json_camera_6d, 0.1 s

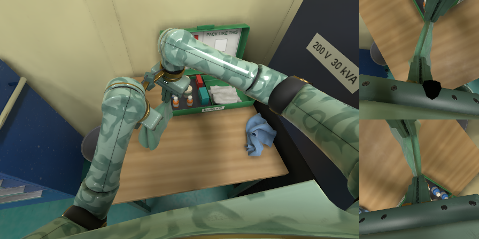R -47 -73 566, -19 48 86, -83 -54 12, 2. L -100 -7 526, 3 14 99, 83 55 -11, 3. Base. Head -11 56. Camera 652, 0 -56 -83
{"right": {"position": [-0.047, -0.073, 0.566], "rotation": [-0.522, 0.692, -0.499, -0.831, -0.544, 0.116], "gripper": 0.002}, "left": {"position": [-0.100, -0.007, 0.526], "rotation": [0.554, -0.826, 0.099, 0.832, 0.545, -0.107], "gripper": 0.003}, "base": [0.000, 0.000, 0.000], "head": [-0.199, 0.980]}

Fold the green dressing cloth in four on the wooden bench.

{"right": {"position": [-0.046, -0.062, 0.584], "rotation": [-0.520, 0.694, -0.498, -0.833, -0.542, 0.115], "gripper": 0.005}, "left": {"position": [-0.100, 0.006, 0.543], "rotation": [0.553, -0.827, 0.101, 0.832, 0.544, -0.107], "gripper": 0.005}, "base": [0.000, 0.000, 0.000], "head": [-0.198, 0.980]}
